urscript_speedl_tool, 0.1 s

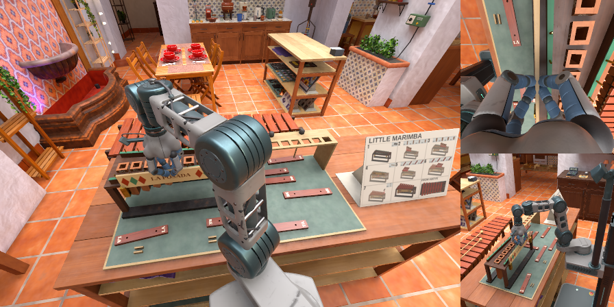R -201 471 428, 1 100 0, 60 0 80, 10, tips 0 -15 156, 14 0 156, 0 14 157, -15 0 156. Base. Head -8 43. Camera 724, 0 68 73, 100 0 0

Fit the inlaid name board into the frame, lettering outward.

speedl(in_tool([-0.005, -0.002, 0.054, 0.00, 0.00, 0.00]), a=5)
rq_move(255)
set_thumb([0.000, 0.000, 0.000])
set_index([0.000, 0.000, 0.000])
set_middle([0.000, 0.000, 0.000])
set_ring([0.000, 0.000, 0.000])
set_base([0.000, 0.000, 0.00])
set_head([0.00, 0.00])
